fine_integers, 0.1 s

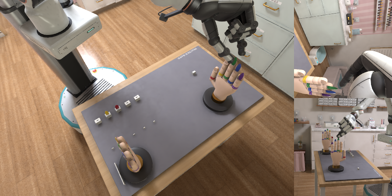R 844 190 1001, 70 -21 -68, 35 93 7, 10, tips 22 45 176, 22 90 178, 9 62 101, -14 58 90, -31 56 82. Base. Camera 885 -257 1373, -38 37 -85, 79 61 -8
84389,19004,100105,4463,22768,-1012,973,2162,4485,17646,2178,8980,17825,917,6196,10145,-1400,5776,8982,-3074,5580,8175,0,0,0

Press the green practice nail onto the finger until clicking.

84032,17995,100400,4473,22772,-1023,507,2153,4730,17652,2251,8516,17770,917,6196,10445,-1402,5797,9276,-2974,5580,8375,9,2,-2
